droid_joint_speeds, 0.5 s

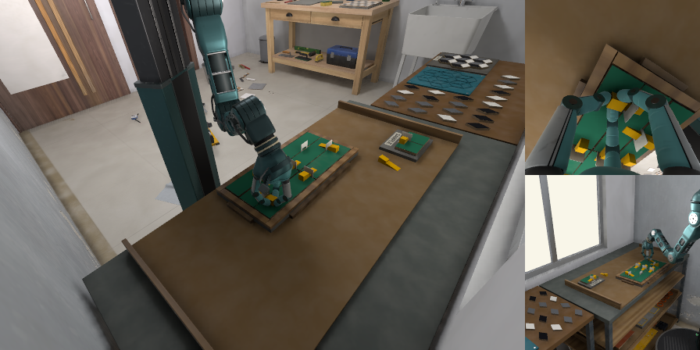R joints 54 22 101 16 -87 158, 374 -356 52, -2 -1 -100, -89 46 1, 13, tips 0 -11 151, 15 9 151, -15 8 151. Torso joints 636. Base. Camera 521 -842 563, -26 72 -64, 96 28 -7

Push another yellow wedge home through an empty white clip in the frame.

[0.02, -0.03, 0.06, 0.01, -0.02, -0.01, 1.00, 0.000, 0.000, 0.000, -0.002, 0.000, 0.000, 0.000, 0.000, 0.000, 0.000, 0.000, 0.000, 0.000]
